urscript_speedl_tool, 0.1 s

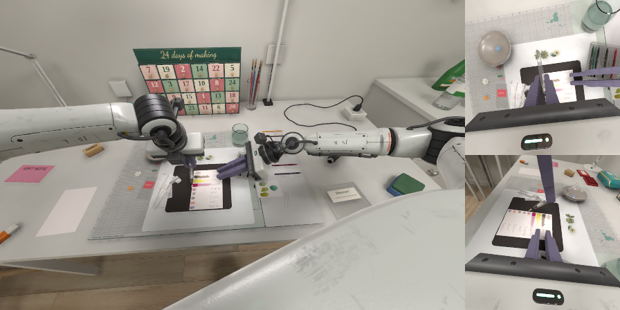R -40 456 313, -83 56 -2, -2 0 100, 14. L -139 405 318, -2 94 34, 100 0 6, 12. Base. Head -22 49. Camera 483, 0 75 66, 100 0 0

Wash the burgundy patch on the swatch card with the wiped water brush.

speedl(in_tool([0.000, 0.000, 0.000, 0.00, 0.00, 0.00]), a=5) # right
rq_move(227) # right
speedl(in_tool([-0.002, 0.020, 0.031, 0.00, 0.00, 0.00]), a=5) # left
rq_move(237) # left
set_base([0.000, 0.000, 0.00])
set_head([0.00, 0.00])
